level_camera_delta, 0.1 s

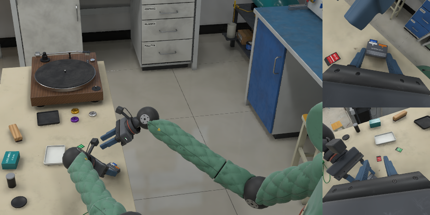R -204 1193 1567, -84 55 -3, -6 -4 100, 42. L -185 1287 1511, 51 68 53, 72 0 -69, 59. Camera 2109, 1 55 84, 100 -2 0

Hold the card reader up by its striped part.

R500500500 L498490499500496500490
